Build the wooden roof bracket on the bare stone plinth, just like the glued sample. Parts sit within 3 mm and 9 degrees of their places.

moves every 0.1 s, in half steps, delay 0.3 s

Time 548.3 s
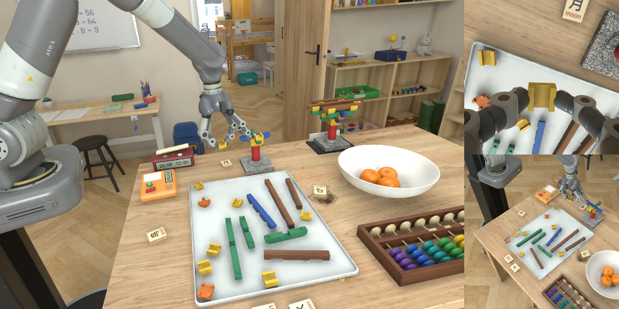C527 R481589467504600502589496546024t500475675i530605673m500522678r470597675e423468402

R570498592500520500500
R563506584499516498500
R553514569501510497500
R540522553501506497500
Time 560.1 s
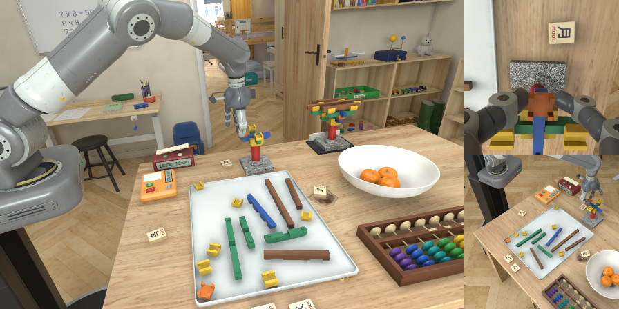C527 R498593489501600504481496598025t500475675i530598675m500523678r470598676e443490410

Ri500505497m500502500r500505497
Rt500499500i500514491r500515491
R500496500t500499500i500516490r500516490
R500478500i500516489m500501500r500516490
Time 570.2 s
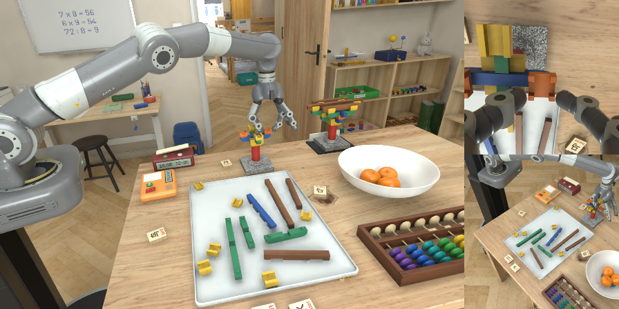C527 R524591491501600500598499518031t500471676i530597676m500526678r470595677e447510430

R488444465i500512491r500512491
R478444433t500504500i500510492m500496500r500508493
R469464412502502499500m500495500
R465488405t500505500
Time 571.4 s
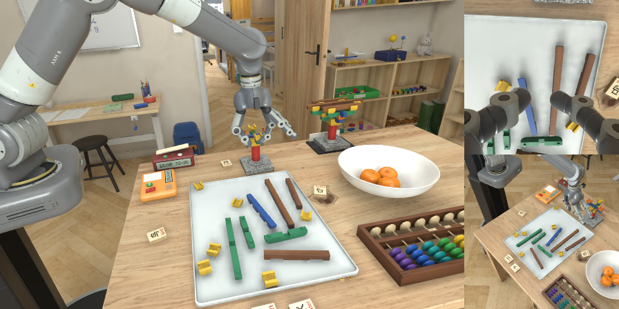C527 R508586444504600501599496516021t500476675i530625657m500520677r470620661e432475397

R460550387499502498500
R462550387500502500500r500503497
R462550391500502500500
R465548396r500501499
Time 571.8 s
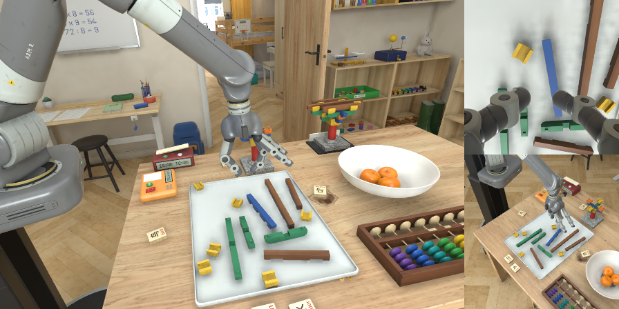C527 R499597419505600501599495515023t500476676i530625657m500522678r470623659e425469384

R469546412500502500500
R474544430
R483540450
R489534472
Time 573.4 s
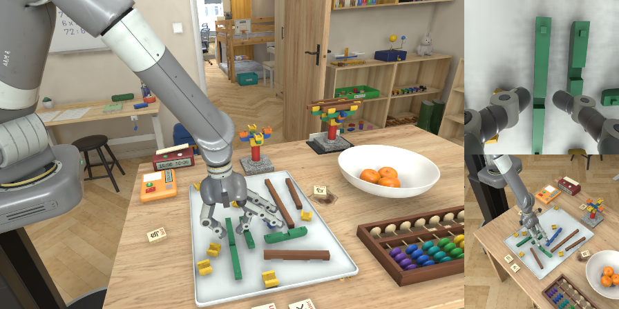C527 R487621385506600501599494513023t500476676i530625657m500522678r470625657e425472369

R500508500t500505500m500496500
R500502500t500504500m500496500
R500500500t500499500m500499500
Rt500505498i500498502m500491497r500497502
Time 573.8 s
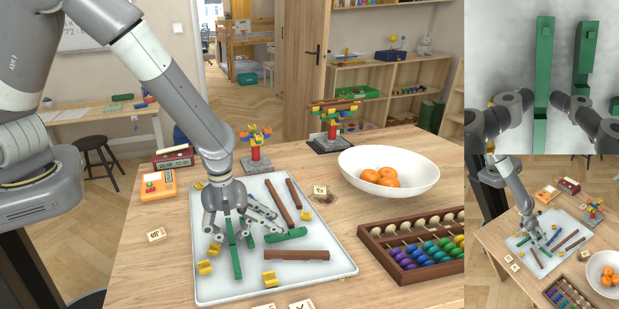C527 R487625385506600501599494513015t500480676i530625657m500519678r470625657e429475369

Rt500512495i500495505m500481492r500493506
Rt500518492i500492507m500474487r500493506
R500496500i500492507r500492506
R500476500t500518492i500492506m500475488r500492506e486490494
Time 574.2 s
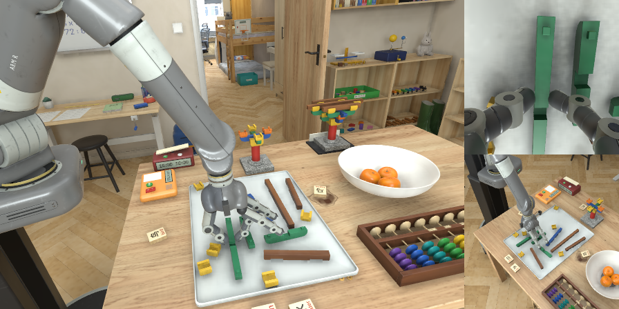C527 R487625385506600501599494513012t500481676i530624657m500517678r470623658e429475369

R500452504t500517493i500491506r500492506e470478495
R505428522i500493505r500492505e460468510
R509414547i500492505r500492505e459464524
R518420581i500492505r500492505e474474537
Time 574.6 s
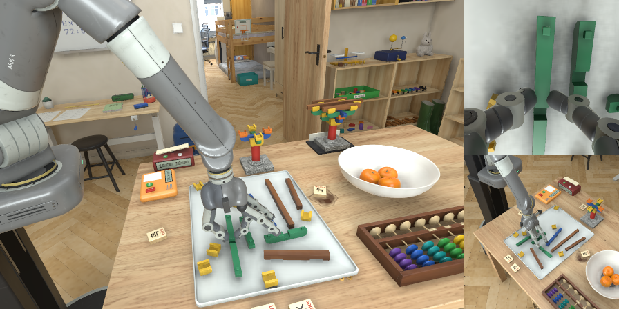C527 R487622385506600501599494513010t500483675i530614666m500516677r470614666e427474369

R524434608499498503500r500492505
R526448620i500494503r500492504
R527452622500498500500
R526452620i500496502
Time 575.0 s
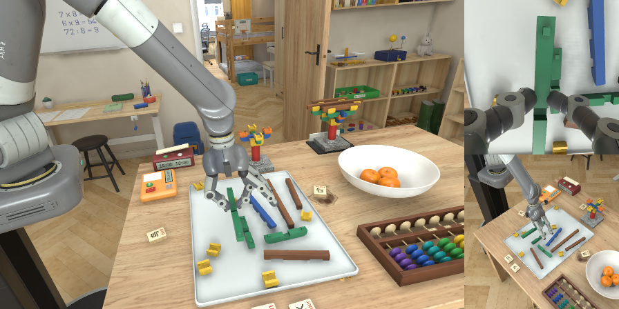C527 R490605398506600501599494513010t500483675i530605672m500516677r470605672e419467374

R527452622500498500500i500496502r500496501
R527454622500496500500
R525456623e527518547
R525458623e531524549
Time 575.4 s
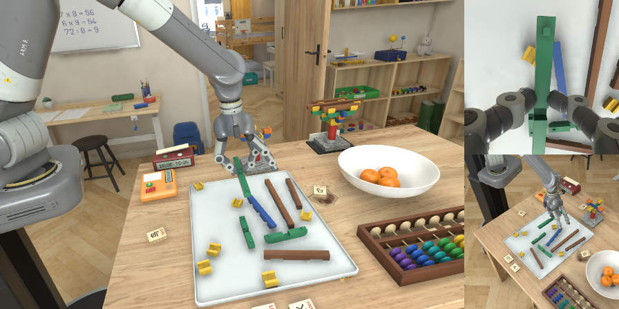C527 R496593426506600500599494515010t500483675i530600674m500516677r470597675e421467385

R527462626500498500500i500498501e531532558
R528468628e533540566
R527476626501498497500e533544571
R527488622501498497500
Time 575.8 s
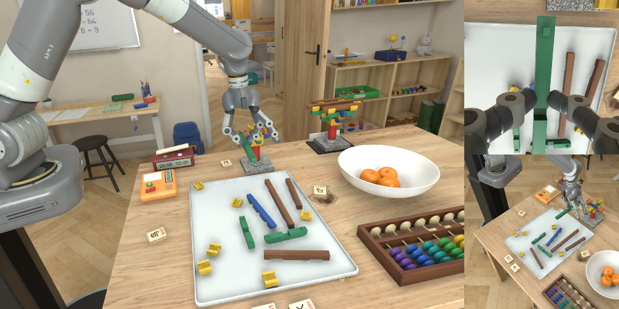C527 R502584453505600500599495516010t500483675i530597676m500516677r470594676e427471397

R526498616
R522510600502498499500
R516518577
R511524546501498497500
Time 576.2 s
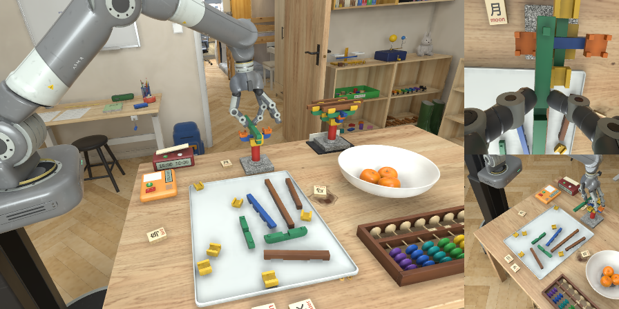C527 R508579481505600500598495518010t500483675i530596676m500516677r470594676e435481413

R505526522
R501516506
hold
R502498499
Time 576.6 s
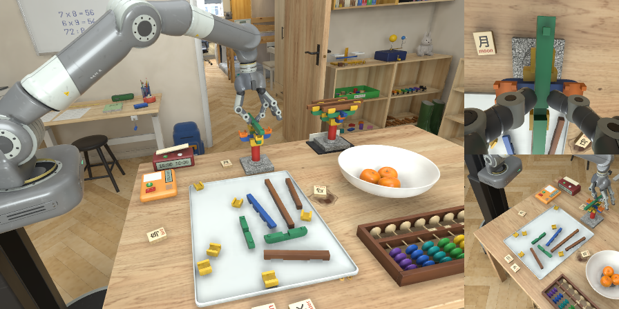C527 R511584496506600500598495519010t500483675i530596676m500516677r470594676e439493427

hold
R500500500
R499504498
R499508498501500497500
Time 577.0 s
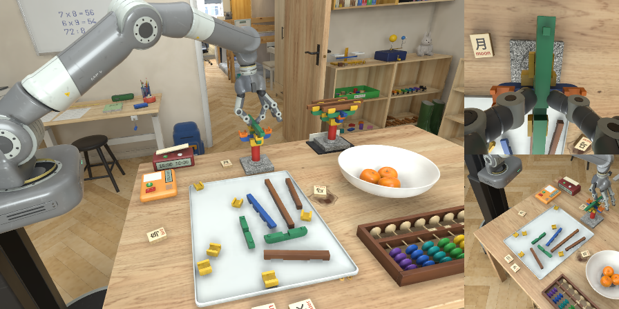C527 R511585497506600500598494519010t500483675i530596676m500516677r470594676e440494427

R500508500
R498506501
R500506500
R500506500
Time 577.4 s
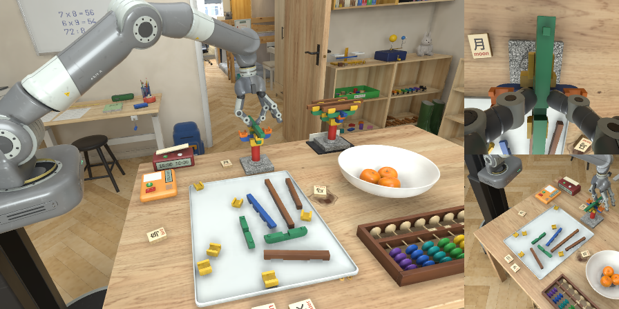C527 R511586496507600501598493519010t500483675i530596676m500516677r470594676e440494427

R500504500
hold
hold
hold
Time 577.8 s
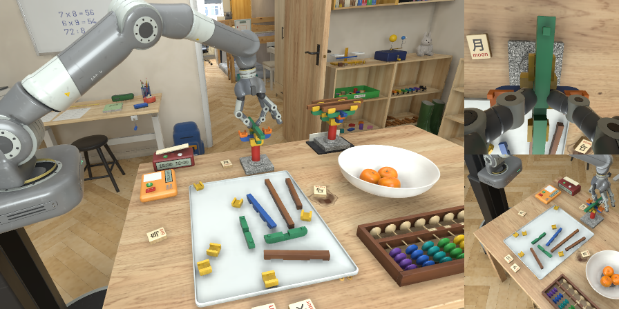C527 R511588496507600501598493519010t500483675i530596676m500516677r470594676e440494427

R499504498t500509497m500487495
R499508498t500501500m500499500
Rt500498500m500501500
Rt500497500m500502500
Rm500502499
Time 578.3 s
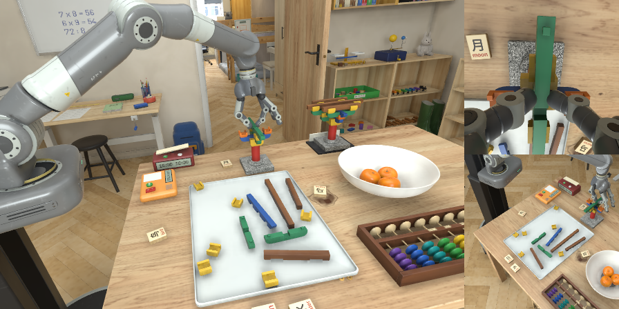C527 R511589496507600501598493519010t500482675i530596676m500516677r470594676e440494427

Ri500502499r500502499
Rt500499500i500504498m500501500r500504498
Rt500499500i500512494r500512494
R500496500t500498500i500517490m500501501r500516492
R500480500i500516490r500520488
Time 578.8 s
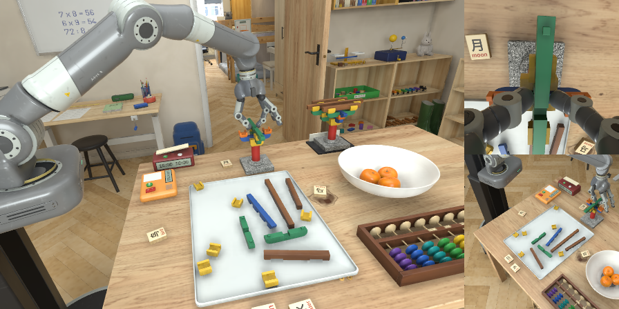C527 R511589496507600501598493519016t500479676i530596676m500519677r470595676e440494427

R500458496i500512491m500501500
R498438479i500511491m500501500r500513491
R494430455i500509492r500509493
R489450420501500502500i500507494e480444438
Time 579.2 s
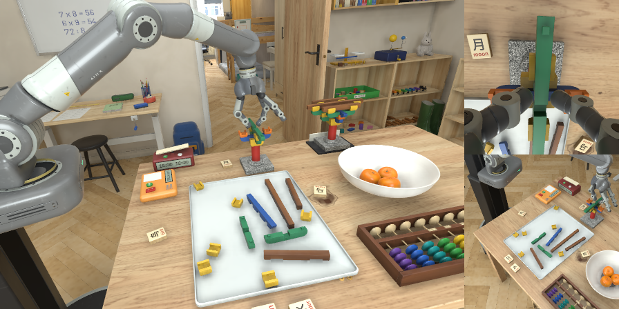C527 R511586496507600501598493519019t500478676i530613666m500520678r470613666e440494427

R484480390t500498500m500502500e479442418
R483508380e474448418
R481524381499500503500r500501499e475456427
R482538385e479466436
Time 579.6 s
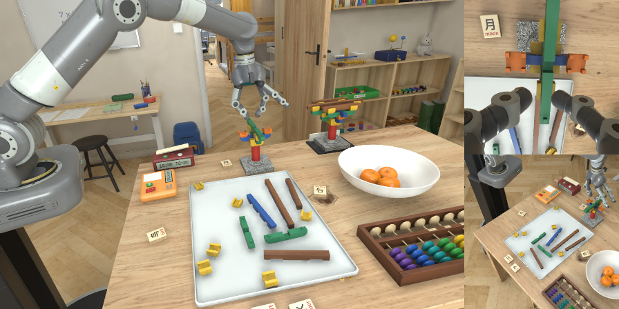C527 R509574483508600501598492519020t500477676i530623658m500521678r470623658e435484418

R484546386e482476441
R483552389
R483554391
R483556391
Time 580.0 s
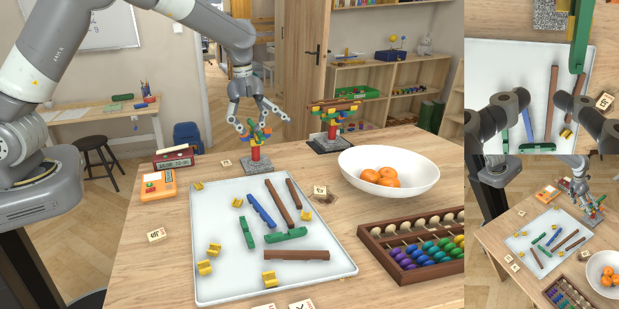C527 R505580457507600501598493519024t500476676i530624657m500522678r470624657e430473401

R484558393499500503500
R484560393
R485560395
R486556401
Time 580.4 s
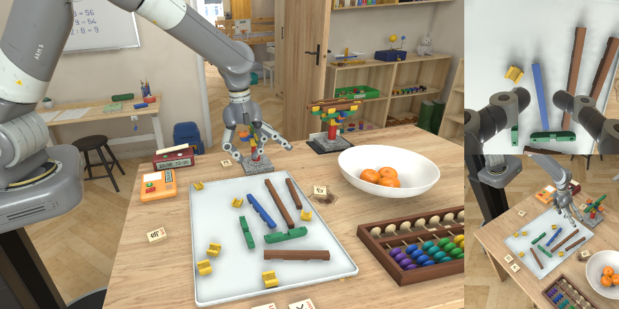C527 R501593432506600501598494519024t500475676i530624657m500523678r470624657e426470390

R486554410e508512455
R489552429
R492546447500500500500
R495538469
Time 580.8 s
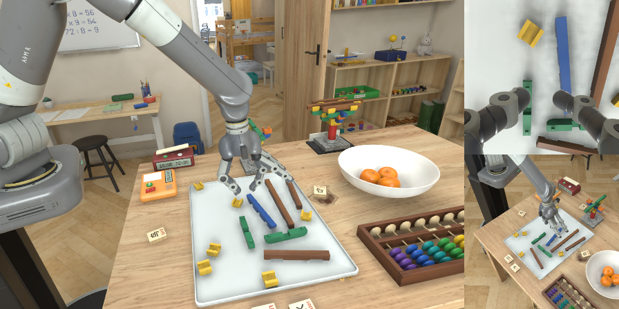C527 R498606409506600501598494519024t500475676i530624657m500523678r470625657e426471380

R498528483
R499514494
hold
R500500500
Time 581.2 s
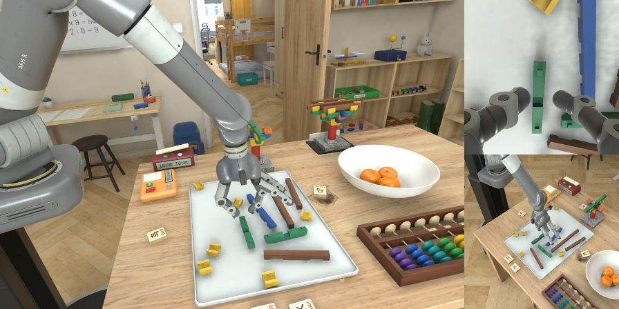C527 R497616399505600501598495519024t500475676i530624657m500523678r470625657e429474374

hold
R500502500
R500512500
R500524500
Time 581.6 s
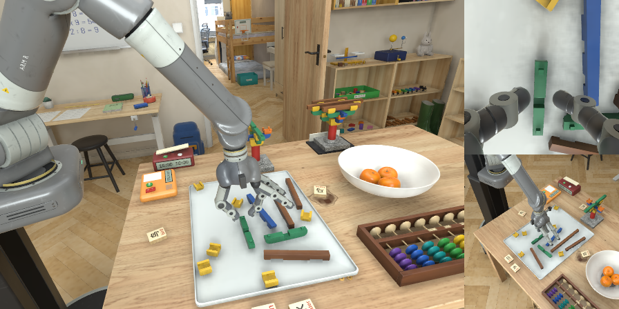C527 R496617399505600501598495519024t500475676i530624657m500523678r470625657e430475374

R502532499
R499534498
R500526500
R500518500
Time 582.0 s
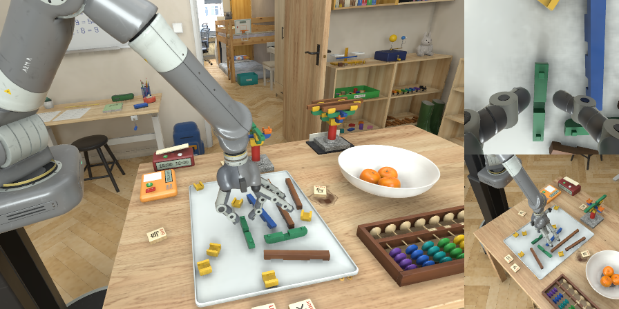C527 R496621399505600501598495519024t500475676i530624657m500523678r470625657e432477374

R500508500
hold
hold
Rt500504500m500496500
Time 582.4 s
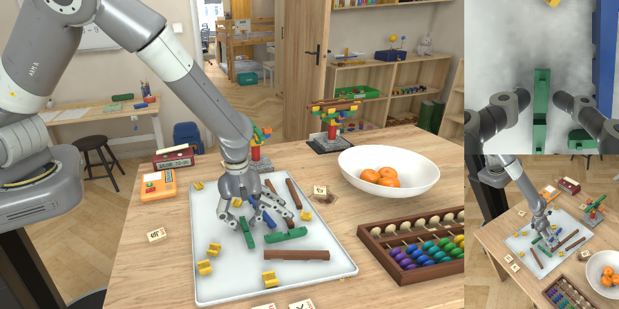C527 R497626398505600501598495519024t500475676i530624657m500523678r470625657e435480374

hold
Rt500504500m500496500
Rt500504500m500495500
Rt500504500
Rt500504500m500495500
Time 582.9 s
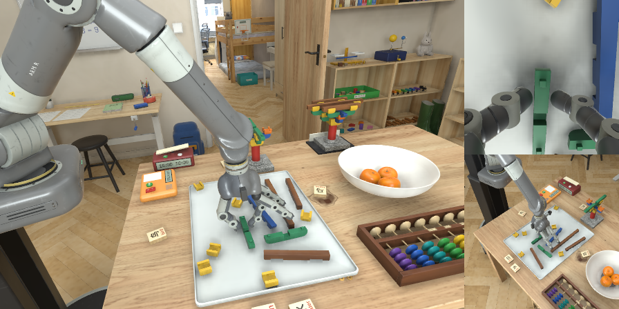C527 R496626398505600501598495519018t500478676i530624657m500520678r470625657e435480374

Rt500503499m500495498
Rt500509496i500495505m500485493r500494505
Rt500515493i500493506m500476488r500493506
Rt500517493i500493506m500475488r500493506
Rt500517493i500490508m500474488r500492506
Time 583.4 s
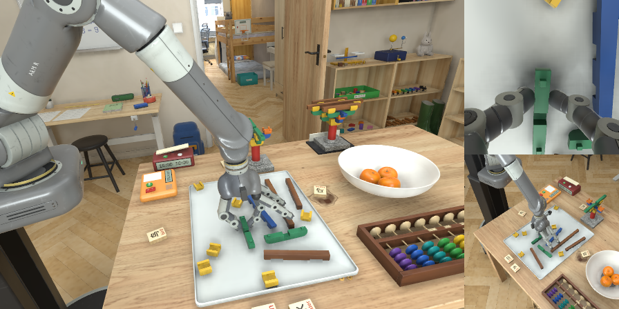C527 R496626398505600501598495519013t500481676i530624657m500517678r470625657e435480374

Ri500493505r500492506
Rr500492506
Ri500497502r500492505
Rr500492505
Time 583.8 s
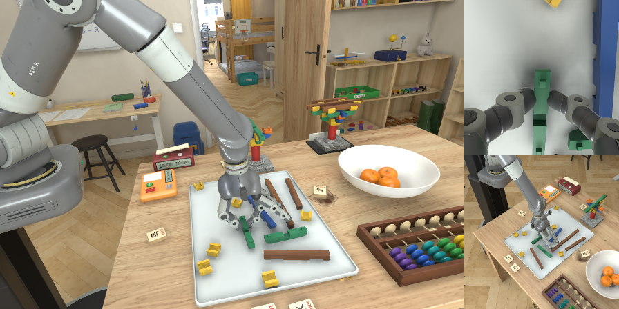C527 R496626398505600501598495519010t500482675i530614666m500515677r470617663e435480374

R500498500r500492505
R500480500r500492505
R499456503
R500430513
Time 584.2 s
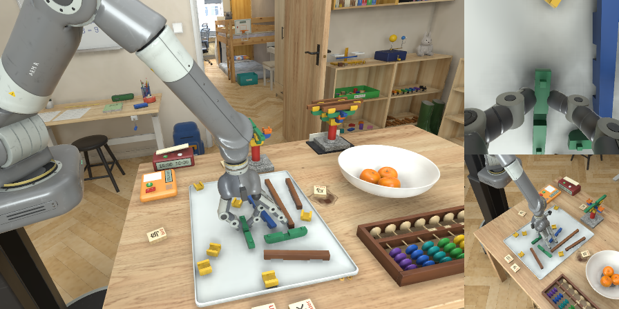C527 R496626398505600501598495519010t500482675i530606672m500515677r470607670e435480374

R501414527
R502410555
R502414580e469472530
R504422596e478480535
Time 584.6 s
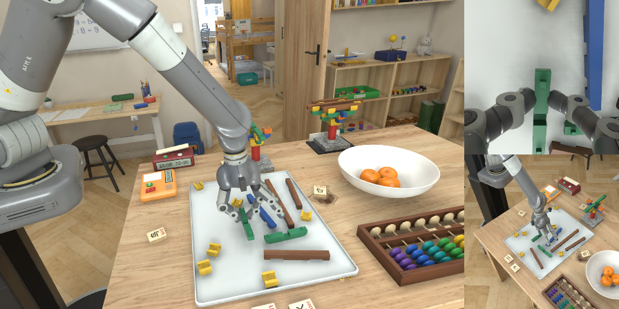C527 R497617400506600501598494519010t500482675i530606672m500515677r470599675e430475375

R501428599e485484540
R501430604e491488543
R503434607e496494543
R505442611500500500500e505502543
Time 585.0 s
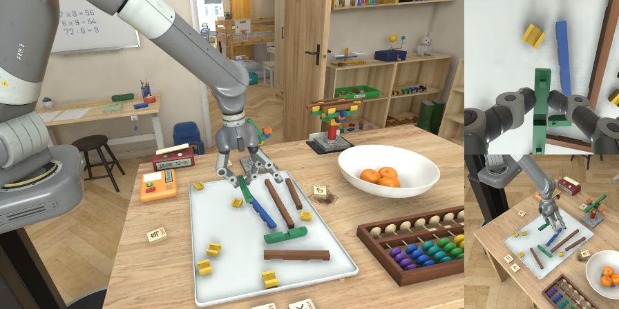C527 R497598416506600501598494519010t500482675i530606672m500515677r470599675e422468381

R504450614e511510546
R503460616e518516551
R502470619e525522555
R503480621500500500500e529530559
